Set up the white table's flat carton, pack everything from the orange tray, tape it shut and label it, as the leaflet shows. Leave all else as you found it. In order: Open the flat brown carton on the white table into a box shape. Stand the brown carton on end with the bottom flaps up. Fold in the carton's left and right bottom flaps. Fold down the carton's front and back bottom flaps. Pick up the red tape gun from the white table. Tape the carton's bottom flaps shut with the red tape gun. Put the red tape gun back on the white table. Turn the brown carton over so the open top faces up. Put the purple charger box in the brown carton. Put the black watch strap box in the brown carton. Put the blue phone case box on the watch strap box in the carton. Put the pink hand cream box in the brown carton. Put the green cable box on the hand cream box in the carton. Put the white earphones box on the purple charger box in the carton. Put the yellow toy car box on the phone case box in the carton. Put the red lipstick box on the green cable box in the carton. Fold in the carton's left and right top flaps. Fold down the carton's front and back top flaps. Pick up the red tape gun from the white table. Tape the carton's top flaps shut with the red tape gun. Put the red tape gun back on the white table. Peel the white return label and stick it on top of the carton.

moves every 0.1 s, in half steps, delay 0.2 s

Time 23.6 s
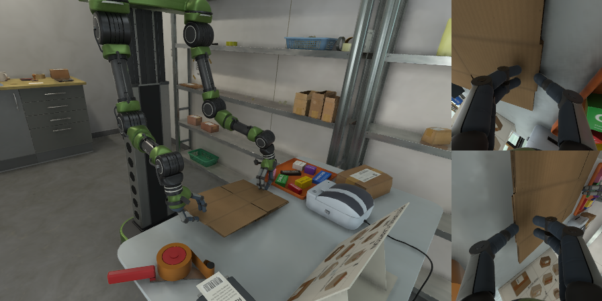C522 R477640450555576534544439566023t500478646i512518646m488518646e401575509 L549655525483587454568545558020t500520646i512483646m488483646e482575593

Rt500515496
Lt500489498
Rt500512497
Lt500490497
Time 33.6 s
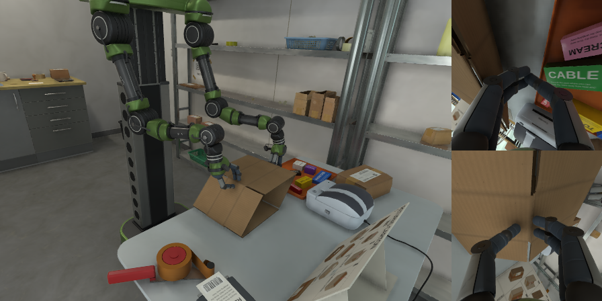C522 R510625484556575535543437565020t500481645i512518646m488518646e410574517 L562640539481586453567546558000t500505644i512497646m488497646e485575597

R448454449
R444452443i500499500 L498498498
R441460442 L493498495
R439470438 L491498491
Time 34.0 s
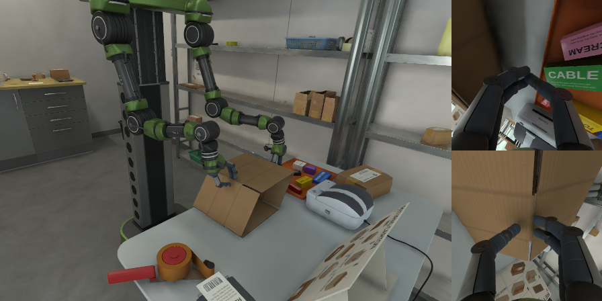C522 R505620479556575535543437565020t500481645i512519647m488518646e408575516 L562640539481586453567546558000t500505644i512497646m488497646e485575597

R438480436 L486498488
R436486434 L484498486
R434490433 L484498484
R434490433 L484498484
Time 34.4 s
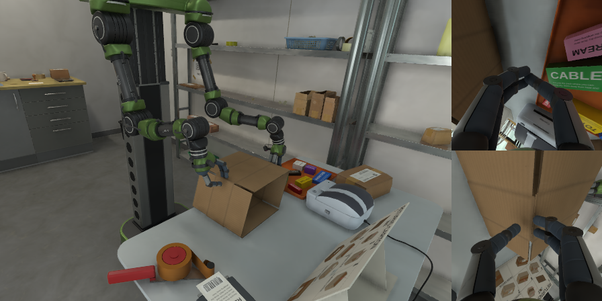C522 R495614468556575536543437565020t500481645i512519647m488518646e404575513 L561640538481586453568546558000t500505644i512497646m488497646e484575597

R434492435i500497499 L486498488
R439490438 L488498490
R450492448
R462492463i500499500 L493498497
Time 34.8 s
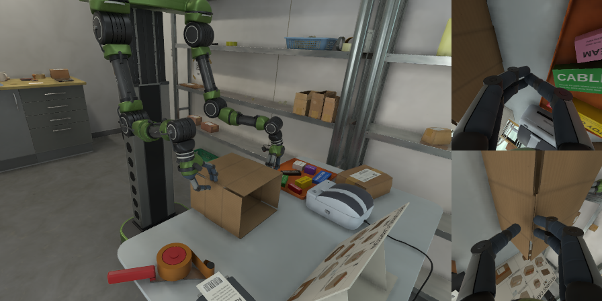C522 R484613457556575536543437565020t500481645i512518647m488518646e402575511 L558640535481586453568546558000t500505644i512497646m488497646e483575596

R477496479i500501500
hold
hold
hold
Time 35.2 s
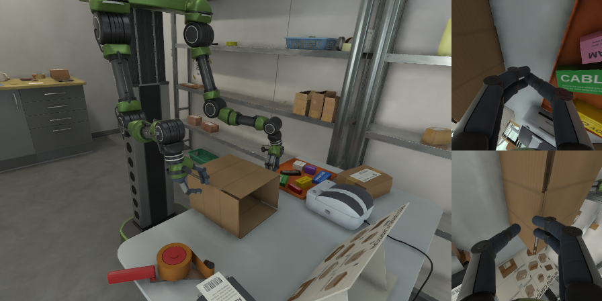C522 R479612451556575536543437565019t500481645i512517646m488518646e401575509 L558640535482586453567546558000t500505644i512497646m488497646e483575596

hold
R497494505493502497500t500505500i500496500m500496500 L494490501495500493500
R491488509486504490500 L486476502490498485500
R482478515471506480500t500505500i500495500m500496500 L472452502478496473500
R475468522457510470500t500505500i500495500m500496500 L458428502468496460500
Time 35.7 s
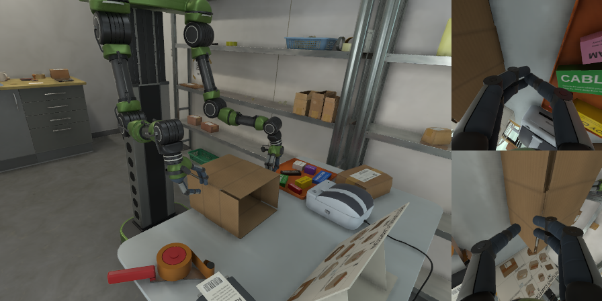C522 R478612451556575534543438566016t500483645i512517646m488517646e400575510 L558640535483586452568545557000t500505644i512497646m488497646e481576598

R469460527446512461500t500505500i500495500m500496500 L448408503460494449500
R466456529441514456500t500505500i500495500m500496500 L442396504455494442500
R466454529439514454500t500505500i500495500m500496500 L440392502453492438500
R466456529437514454500t500505500i500495500m500496500 L439392500451492438500
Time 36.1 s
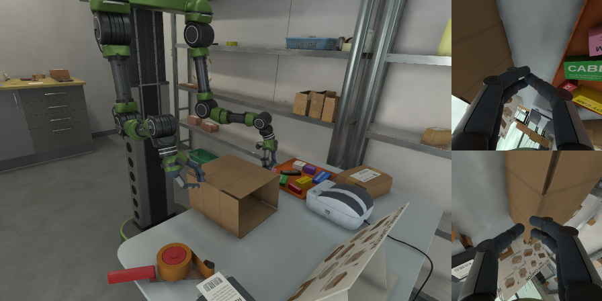C522 R475607454569571515537448577005t500489645i512511647m488512646e387579526 L552629535502579439576539553000t500505644i512497646m488497646e463579609

R468456529437514454500i500495500m500496500 L441394500451492440500
R468458529437514454500m500496500 L445396500451492442500
R469458527441512456500i500499500m500499500 L450404501456494446500
R471462526446510459500t500509496i500494497m500494498 L453414499461496451500
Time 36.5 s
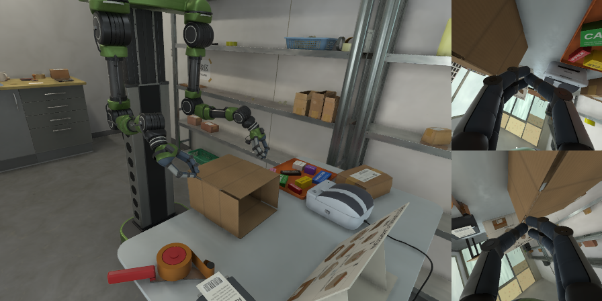C522 R470600457584553487534467588000t500494645i512506647m488508646e370578545 L544612535528557423584525548000t500505644i512497646m488497646e443577624

R477468523455508466500t500519489i500485492m500487493 L457428498466498456500
R483478521464506473500t500527481i500478487m500479488 L463438497470498462500
R490484516473504480500t500521486i500482490m500484491 L469452498476498471500
R491488511480502485500t500512492i500488494m500490495 L477462497481498478500
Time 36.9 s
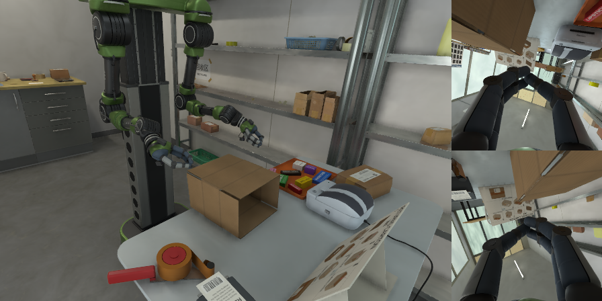C522 R466594460591528470535487593000t500499643i512503646m488504645e360574554 L537598534542531415587512547000t500505644i512497646m488497646e436574634

R495492507488502490500t500504498i500495498m500496498 L486476498488500486500
Rt500498501i500500501m500501501
Rt500496502i500502501m500503501
hold
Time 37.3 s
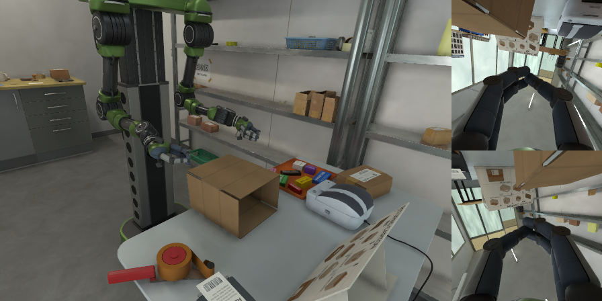C522 R465592462593517466535494593000t500500642i512502645m488504645e357572556 L534592534546517413588506547000t500505644i512497646m488497646e435572638

R500500500i500502500m500502501
Rt500498500
hold
Rt500497500
R500510500m500501500e500510500 L500510500e500510500
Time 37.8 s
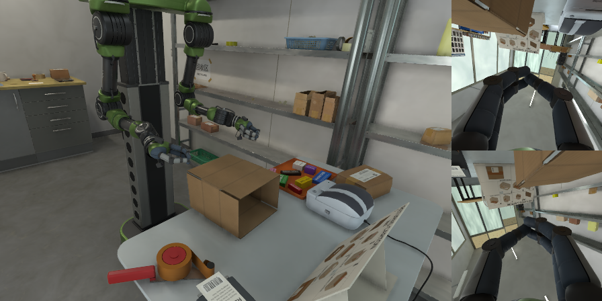C522 R465592462593516466536494593000t500498643i512504646m488506646e357572556 L534592534546516412588505547000t500505644i512497646m488497646e435572638

R500526500e500528500 L500526500e500526500
R500544500t500498501i500502501e500544500 L498546500e500544500
R500554500e500554500 L498554500e500554500
R498554500e500556500 L498554500e500556502
R498540502m500499500e500544500 L500540502e500544500
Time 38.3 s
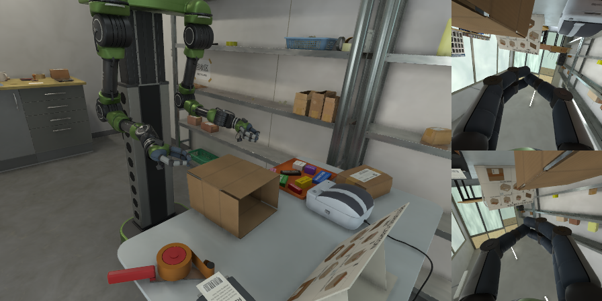C522 R465596462592516466536494593000t500496643i512504646m488507646e357578556 L534596534546516412588506547000t500505644i512497646m488497646e435577638

hold
hold
R500502500
hold
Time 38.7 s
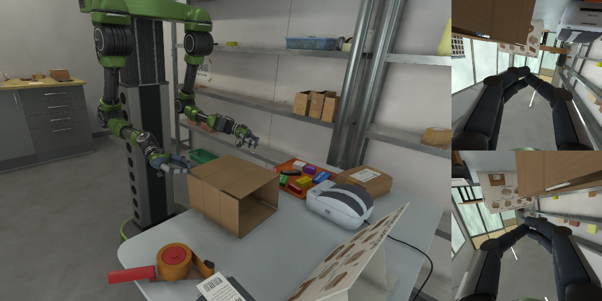C522 R465602462593516466536494593000t500496643i512505646m488506646e357583556 L534602534546516412588505547000t500505644i512497646m488497646e435583638

Rt500500501i500499500m500499500
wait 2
R509506493t500501500 L505510493
R519516479 L514526484
R541534458 L531554465
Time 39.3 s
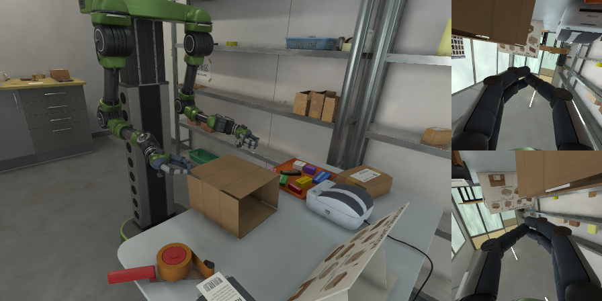C522 R465603461592516466536494593000t500496644i512505647m488506646e357583555 L534603534546516412588505547000t500505644i512497646m488497646e435583638

R560552439 L548578451
R571572429t500501500 L562600439500500502500
R571586429 L567610432
R562594439i500498499 L567612430
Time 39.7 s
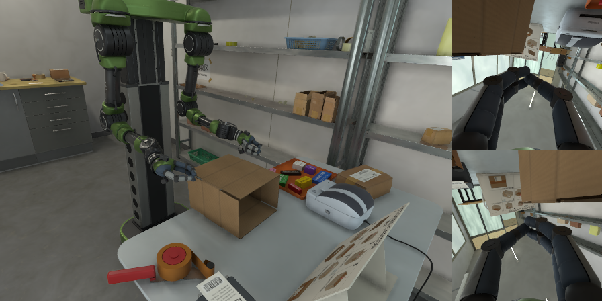C522 R473609454593516466536494593000t500496644i512505647m488506646e366587548 L540613528546516412588506547000t500505644i512497646m488497646e442587630

R553594448498498500500 L563606434
R544592455 L551586448
R539586460t500501500 L535562465
R532570469500500500500 L520536481
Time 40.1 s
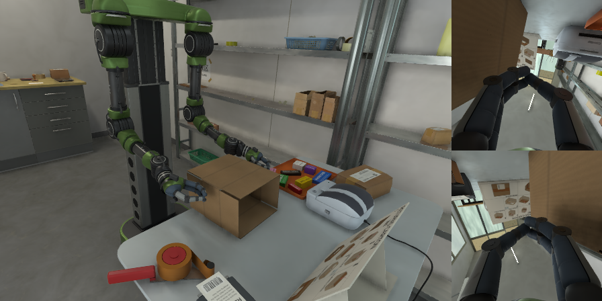C522 R482624444593516466535494593000t500496644i512505646m488506646e377590537 L551630517545516412588506547000t500505644i512497646m488497646e454590616

R525552476
R514530488
hold
L498500500498500500500
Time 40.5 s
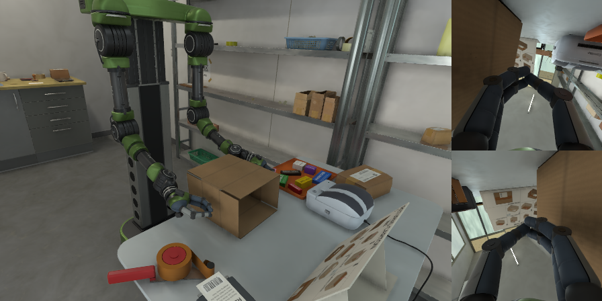C522 R487634439593516466535494593000t500497644i512505646m488506646e384590530 L553635514545516412588506547000t500505644i512497646m488497646e458590613

hold
hold
L500498500500500500500
Rt500502500i500498499m500499499
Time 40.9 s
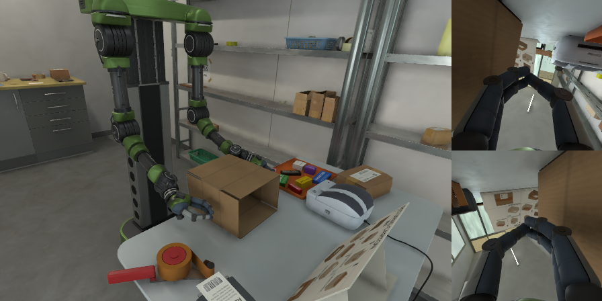C522 R487635439593516466535494593000t500497644i512505646m488506646e385590530 L553635514545516412588507547000t500505644i512497646m488497646e458590612

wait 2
R500502502 L496500499
R503506506 L493504495
R508512511 L486512486m500502500
R510518517 L481518478
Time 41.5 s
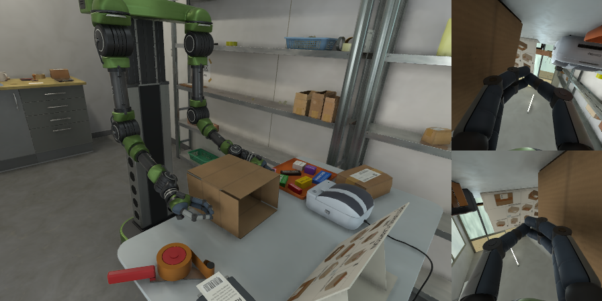C522 R487635439593516466535494593000t500497645i512505647m488507646e385590530 L553635514545516412588507547000t500505644i512497646m488497646e458590612

R515522520 L476524471500502500500
R517524524500502500500 L473522467m500501499
R522518527 L473518467
R520510527 L474510471
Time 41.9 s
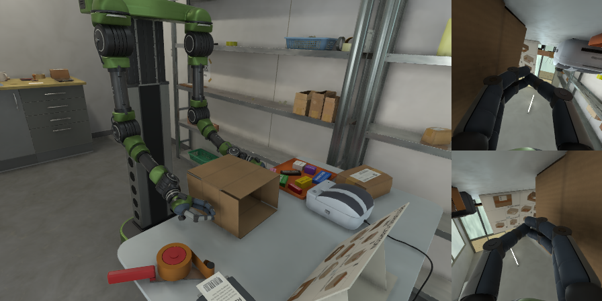C522 R489637441593516466535494593000t500497645i512505647m488507646e386590529 L551637511545516412588507547000t500505644i512497646m488497647e459590611

R515502520 L481504482
hold
hold
hold
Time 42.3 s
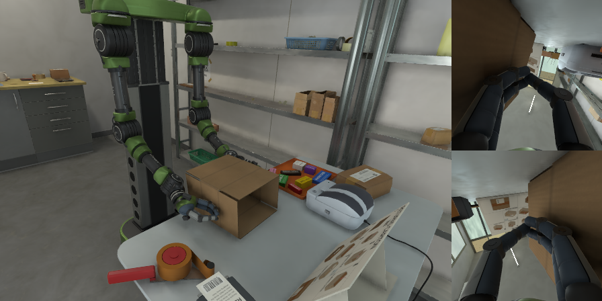C522 R492640445592516465536494593000t500497645i512505647m488506646e387590528 L547640506545516412588507546000t500505644i512497646m488497646e461590609

Rt500501500
hold
Lt500499500i500499500
Rt500501499
L498500498
Lt500500499
Ri500497499m500499500 Li500498500
R503498504 L497498496
R503492504 L498492498
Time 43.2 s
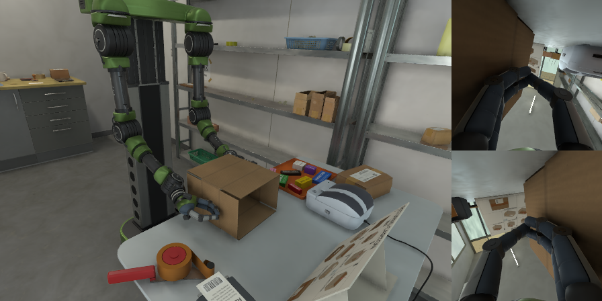C522 R492640445593516466536494593000t500497644i512505646m488505646e387590528 L547640506544516412589507545000t500506644i512498646m488497646e461590609

R500484502500500502500 L498484498500498500500
R500476502503500504500 L498474498503498504500i500499500m500501500
R498470502505502507500 L496468499507498507500
R499470504510502511500 L496468499510498511500
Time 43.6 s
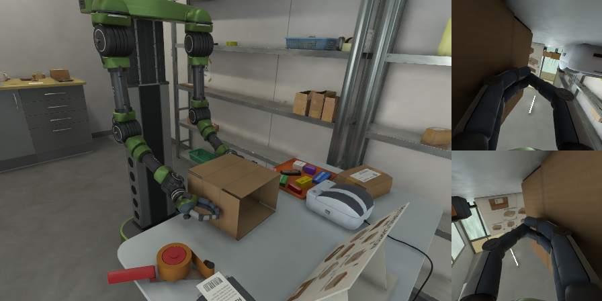C522 R493638445593517466535494593000t500496645i512505647m488505646e386590529 L547638506544517412589507546000t500506644i512498646m488498646e460590610

R499472504512500514500 L494470499512500514500t500499500
R501472504514500516500 L494472499514500516500
R500472502515500518500 L493470497515500518500
R498470502517500520500 L493470497517500520500
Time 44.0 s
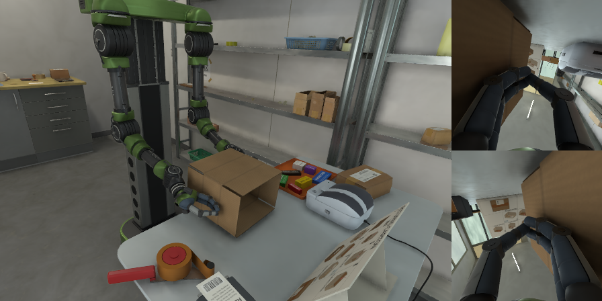C522 R492634445591525467536491593000t500496645i512505646m488505646e384590531 L546634506543525413588510547000t500506644i512498646m488498646e459590612

R496468503519500522500 L493468497519500522500
R496466503522500525500 L492466497522500525500
R496464501524500529500 L491464495526500529500
R494464501529500534500 L489464493529500532500
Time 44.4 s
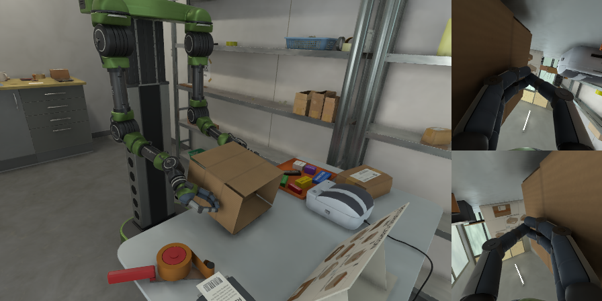C522 R492631445588536469538487592000t500496645i512504646m488505646e383590531 L546631506540536416587514548000t500506644i512498646m488498646e458590613

R492464499531498536500 L487464494531500536500
R492468499534498538500 L485468492534502538500
R490472497536498537500 L483472492534502540500
R489478495536500539500 L483478492534502540500
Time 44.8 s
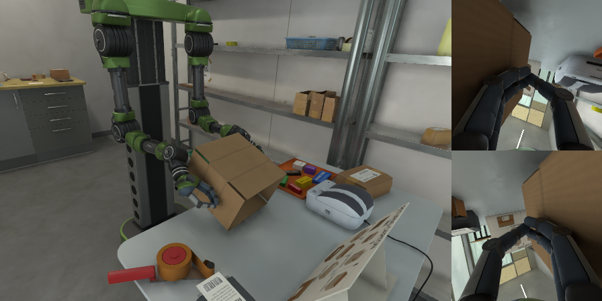C522 R490626445579557477541479589000t500496645i512504646m488505646e387590528 L544626505532557424583522551000t500506644i512498646m488498646e461590609

R487482496534500540500 L483482492534500540500
R487488496534500540500 L483488492536500539500
R485492496534500540500 L483492492536500539500
R485496496534500540500 L481496493536500539500
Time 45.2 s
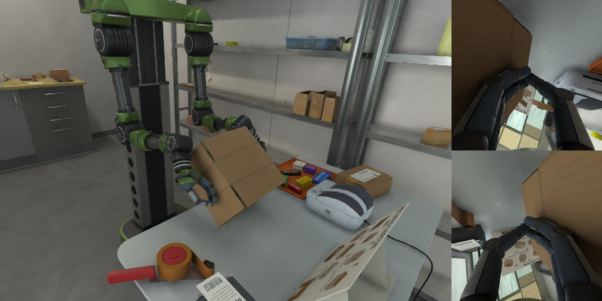C522 R488624444565575490546471584000t500496645i512504646m488505646e395589521 L542624505518575436578529556000t500506644i512498646m488498646e468589599

R486502498534500540500 L481500495534500540500
R486508500534500540500 L481506495534500540500
R486512500534500540500 L481512497536500539500
R486518502534500540500 L482518499536500539500
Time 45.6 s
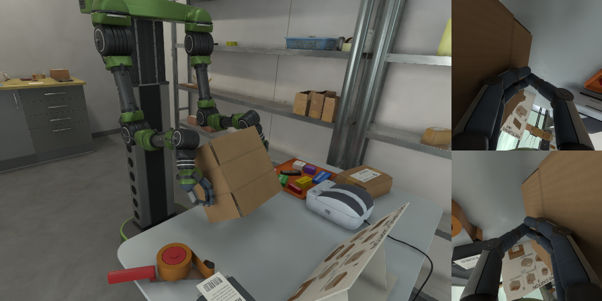C522 R486624443551586503551467579000t500496645i512504646m488505646e402586514 L539624504502586449572534561000t500506644i512498646m488498646e474587591

R486524502534500540500 L482524499536500539500
R486530504532500540500 L482530501536500537500
R487534506532500540500 L482534503533500536500
R487536508527500537500 L484536504531500532500
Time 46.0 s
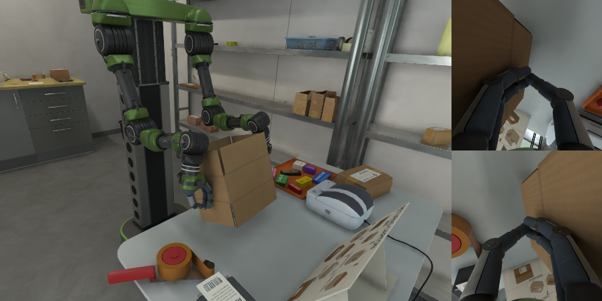C522 R483629444530593523559463572000t500496645i512504646m488505646e414580503 L536628504481593468564537568000t500506644i512498646m488498646e484581579

R489536508522500529500 L486536504526500527500
R493534507515500520500 L490534501519500518500
R495530505508500513500 L492530501512500510500
R497524505 L494522501
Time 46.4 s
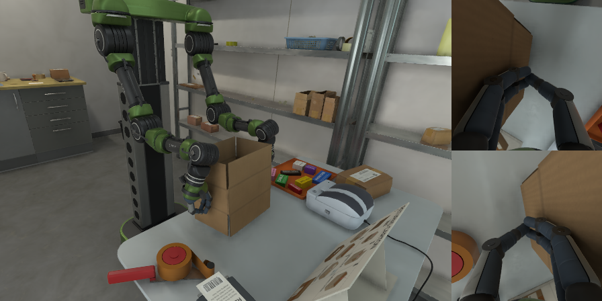C522 R481634444514592536565464567000t500496645i512504646m488504646e421575496 L534634505466592481558536573000t500506644i512498646m488498646e490576572

R499516504 L496516501
hold
hold
L496500499
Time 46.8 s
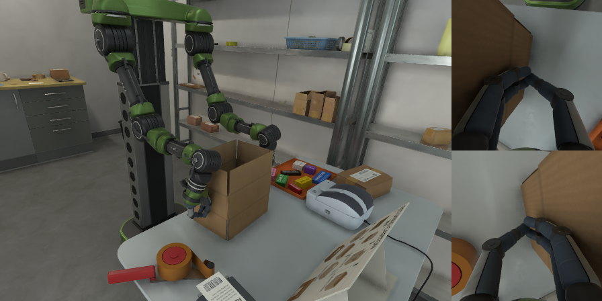C522 R480638445512592538566464566000t500496645i512504646m488504646e422573495 L534638505464592483557536574000t500506644i512498646m488498646e491575570

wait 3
Ri500499500
hold
Rt500501499
Rt500501500 Lt500500499
Lm500500499
hold
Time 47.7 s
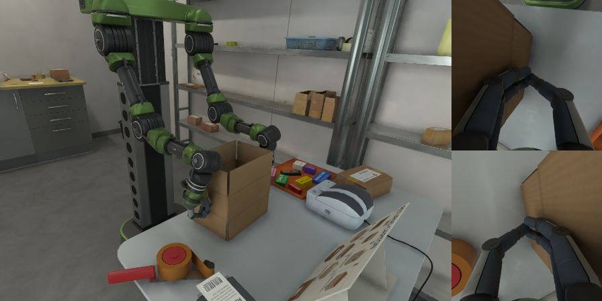C522 R480638445512592538567464566000t500496645i512504647m488504646e422573495 L534638505464592483557536574000t500507644i512498646m488499645e491575570

Rm500501500 Lt500499500m500499500
Rt500501499
R498500500 L500498502
R495498497 L505498505
R488498488i500498499 L512498514
R479496477t500502499m500500499 L520496525
R474496473m500499499 L523496531
R477496477 L520496527
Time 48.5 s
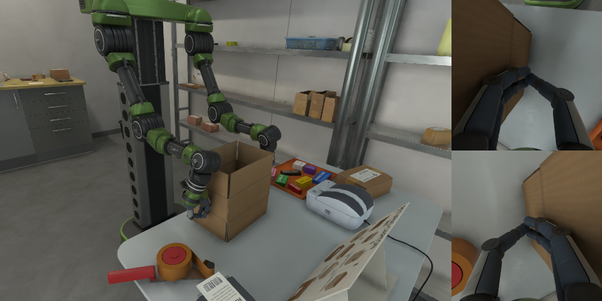C522 R479638444512592537566465566000t500496644i512504647m488505647e422573494 L535638506464592483557536574000t500506644i512497646m488497646e491575570

R484496484t500502500 L515496520
hold
L503498506
Lt500499500i500501500m500501500
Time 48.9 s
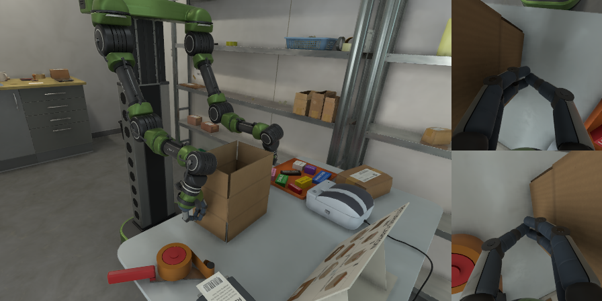C522 R476638440511592537566465566000t500496645i512504647m488505646e421573493 L538637510464592484557536574000t500506644i512497646m488497646e492575573

hold
Ri500498499
R498498502 Lm500501499
R498496502
R498490502e502488498 L498490502e504488497
R498474502e504474497 L498474502e504474497
R498456502e503456495 L498456502e504456497
R498438502e504444497 L500438500e503444495
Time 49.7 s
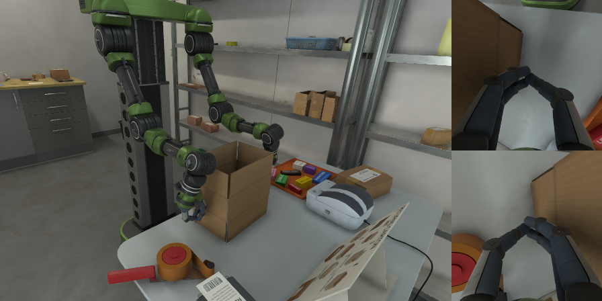C522 R476637440511592537566465566000t500496645i512504647m488506646e421572493 L538637510464592484557535574000t500506644i512497646m488497646e492575573

R498428502e504440497 L498428502e503438495
R498430502e504438497 L500428500e503438495
R498436502e503438495 L498436502e504438497
R498440502e503438495 L498440502e504438497
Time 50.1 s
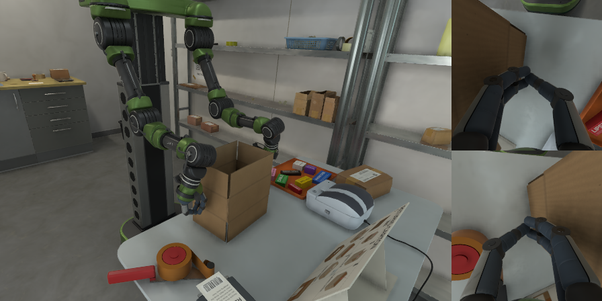C522 R476628440511592537566465566000t500496645i512504647m488506646e421564493 L538628510464592484557535574000t500506644i512497646m488497646e492566573

R498440500e503438495 L498440502t500499500e504438497
R498440500e503438495 L498442502i500502500e504438497
R498448502e503438495 L498448502e503438495
R498462502e505446495 L498464502i500502499e505446495
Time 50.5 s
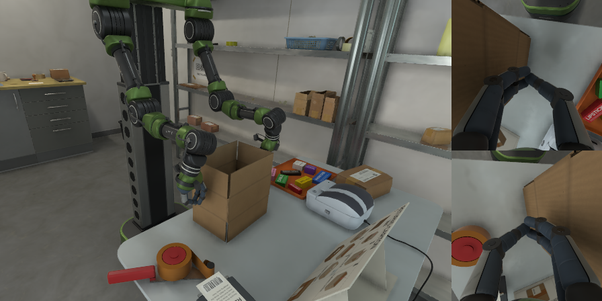C522 R476619440511592537566465566000t500496645i512504647m488506646e421557493 L538619510464592484557535574000t500506644i512497646m488497646e492559573

Li500501499
L500492500
hold
hold
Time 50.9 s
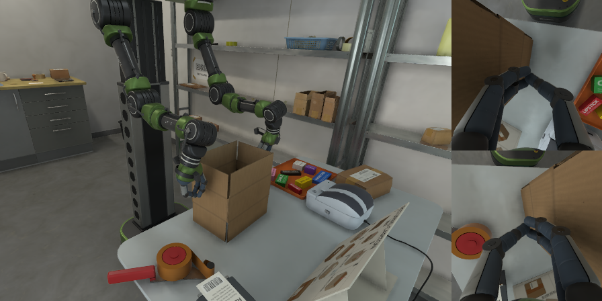C522 R476613440511592537566465566000t500496645i512504647m488506646e421548493 L538613510464592484557535574000t500506644i512498646m488497646e492551573

L498496502
hold
Lt500498499
L498498502
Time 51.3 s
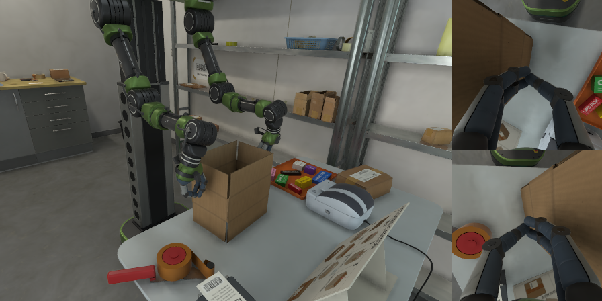C522 R476613440511592537566465566000t500496645i512504647m488506646e421548493 L538613510464592484557535574000t500506644i512497646m488497646e492550572

hold
hold
Lt500499500
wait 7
R503494493499508496500 L502484498496500499500
R506488485499516492500 L505464493491500495500
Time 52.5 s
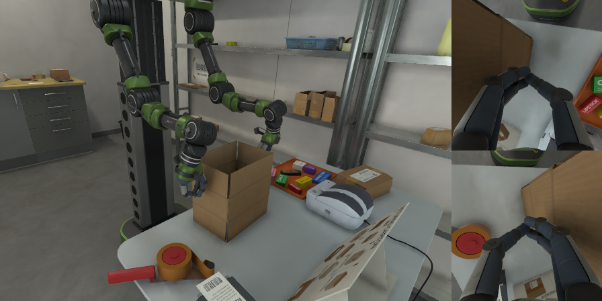C522 R476613440511592537566465566000t500496645i512504647m488506646e421548493 L538613510464592484557535574000t500505644i512497646m488497646e492550573

R514476468498534486500 L514430482484500488500
R522466454499550480500 L518400473477500481500
R526458442499562476500 L524380466472500476500
R530456439498570472500 L524374466470500476500
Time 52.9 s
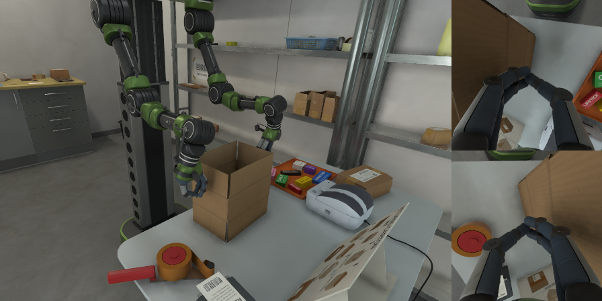C522 R477611437519592535571462559000t500496645i512504647m488506646e420548492 L539606508467592479558537572000t500505644i512497646m488497646e491551573

R530456439500574474500 L520394471475500479500
R529456445502576473500 L515420480480500485500
R528454452505576475500 L509452489t500498499
R525456460507576477500
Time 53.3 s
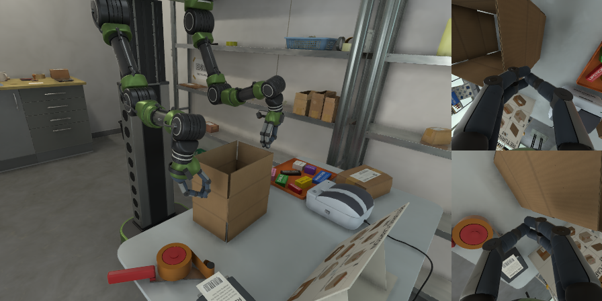C522 R483603426546587520583450526000t500496645i512504647m488506646e418546487 L544587502480591464563540566000t500505644i512497646m488497646e490552575

R522458467509576479500
R520460473513576480500
R517462479516576482500
R516462484518578483500
